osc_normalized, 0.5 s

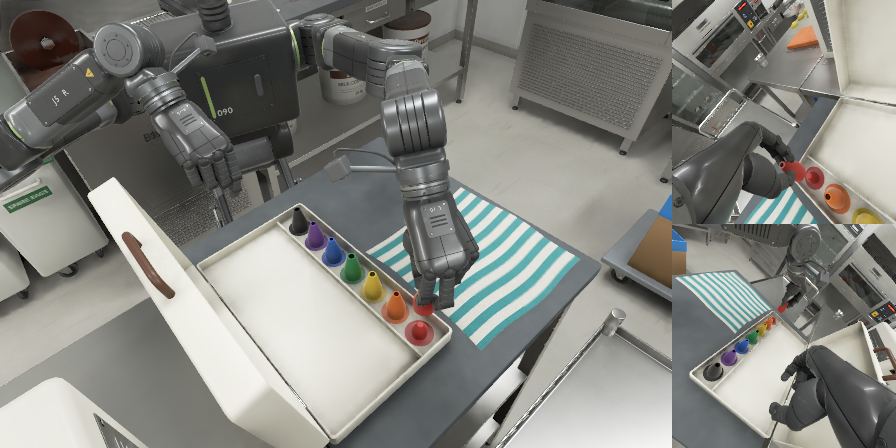R 470 -97 1080, 0 0 -100, 90 43 0, 21, tips 15 22 124, 15 72 125, 6 43 74, -10 40 66, -21 39 59. L 743 109 1021, 0 0 -100, -99 13 0, 10, tips 15 -33 124, 24 -57 126, 6 -60 125, -10 -42 56, -22 -42 51. Base. Camera 1027 -93 1508, -67 21 -72, 37 92 -8

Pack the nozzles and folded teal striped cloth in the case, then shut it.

[0.000, 0.000, 0.000, 0.000, 0.000, 0.000, 0.56, 0.000, 0.000, 0.000, 0.000, 0.000, 0.000, 0.000, 0.000, 0.000, 0.000, 0.000, 0.000, 0.000, 0.000, 0.000, -0.005, -0.004, -0.133, -0.068, 0.017, 0.000, 1.00, 0.000, 0.000, 0.000, 0.000, 0.000, 0.000, 0.000, 0.000, 0.000, 0.000, 0.000, 0.000, 0.000, 0.000, 0.000, 0.000, 0.000, 0.000]
